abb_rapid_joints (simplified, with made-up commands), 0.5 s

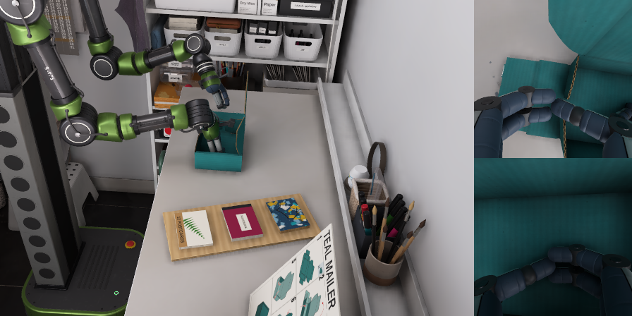R joints -13 6 92 43 -75 90, 557 -33 2, 31 11 -94, 6 -99 -10, 0, tips 0 -6 127, 12 4 130, -12 2 126. L joints -6 2 111 36 -82 93, 563 118 89, 45 3 -89, 4 -100 -1, 0, tips 0 7 129, 12 -6 130, -12 -8 130. Torso joints 747. Base. Camera 608 -1318 923, 0 81 -59, 100 3 5
T_ROB_R: MoveAbsJ [-12.7,6.1,91.8,43.4,-75.0,90.4], v10, fine, tool0;
T_ROB_R: g_MoveTo 0.0;
T_ROB_R: Set_thumb [0.0,-6.4,126.9];
T_ROB_R: Set_index [11.5,3.5,130.1];
T_ROB_R: Set_middle [-11.5,1.6,125.6];
T_ROB_L: MoveAbsJ [-5.6,1.9,110.7,36.0,-82.2,92.9], v10, fine, tool0;
T_ROB_L: g_MoveTo 0.0;
T_ROB_L: Set_thumb [0.0,6.6,128.5];
T_ROB_L: Set_index [11.5,-5.9,130.3];
T_ROB_L: Set_middle [-11.5,-8.2,129.7];
Set_torso [746.7];
Set_base [0.0,0.0,0.0];

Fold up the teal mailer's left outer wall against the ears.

T_ROB_R: MoveAbsJ [-12.6,5.9,90.3,44.4,-73.6,89.0], v20, fine, tool0;
T_ROB_R: g_MoveTo 0.1;
T_ROB_R: Set_thumb [0.0,-6.9,127.6];
T_ROB_R: Set_index [11.5,2.6,130.1];
T_ROB_R: Set_middle [-11.5,5.0,130.3];
T_ROB_L: MoveAbsJ [5.5,2.8,104.9,51.5,-87.4,82.0], v150, fine, tool0;
T_ROB_L: g_MoveTo 29.7;
T_ROB_L: Set_thumb [0.0,26.9,129.8];
T_ROB_L: Set_index [11.5,-25.3,130.6];
T_ROB_L: Set_middle [-11.5,-25.7,130.8];
Set_base [0.0,-0.1,0.0];
